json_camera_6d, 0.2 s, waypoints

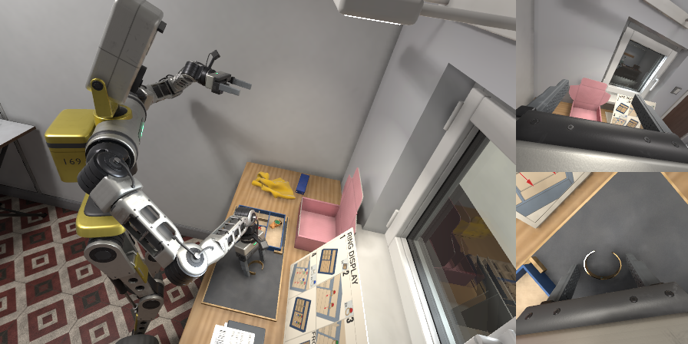R -11 338 1017, 16 90 40, -62 40 -67, 80. L -56 -301 1012, 92 35 -16, -31 42 -85, 110. Base. Camera 903, 12 -79 -60
{"right": {"position": [-0.011, 0.338, 1.017], "rotation": [0.770, 0.138, -0.623, -0.618, 0.405, -0.674], "gripper": 0.080}, "left": {"position": [-0.056, -0.301, 1.012], "rotation": [0.232, -0.835, -0.499, -0.306, 0.424, -0.852], "gripper": 0.110}, "base": [0.000, 0.000, 0.000]}

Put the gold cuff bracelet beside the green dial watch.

{"right": {"position": [-0.011, 0.340, 1.018], "rotation": [0.770, 0.138, -0.623, -0.617, 0.406, -0.674], "gripper": 0.080}, "left": {"position": [-0.056, -0.301, 1.012], "rotation": [0.232, -0.835, -0.499, -0.306, 0.424, -0.852], "gripper": 0.110}, "base": [0.000, 0.000, 0.000]}
